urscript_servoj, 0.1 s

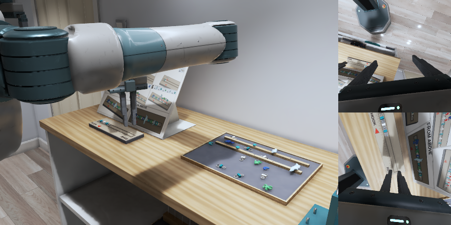R joints 91 34 -97 110 -92 83 34, 560 -132 69, 1 0 -100, 68 -73 0, 19. L joints 115 54 -90 115 -68 101 -116, 503 287 302, 0 0 -100, 0 100 0, 128. Torso joints 703. Base. Camera -302 -592 456, 88 32 -34, 34 -94 -1
servoj([1.5824, 0.5892, -1.6929, 1.9256, -1.6138, 1.4543, 0.5890]) # right
rq_move(218) # right
servoj([2.0009, 0.9381, -1.5752, 2.0098, -1.1916, 1.7673, -2.0324]) # left
rq_move(0) # left
set_torso([0.703])
set_base([0.000, 0.000, 0.0000])

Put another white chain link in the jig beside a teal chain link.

servoj([1.5805, 0.7413, -1.6936, 1.9981, -1.6164, 1.4633, 0.6751]) # right
servoj([2.0016, 0.9372, -1.5750, 2.0096, -1.1915, 1.7680, -2.0320]) # left
set_base([0.000, 0.000, -0.0001])
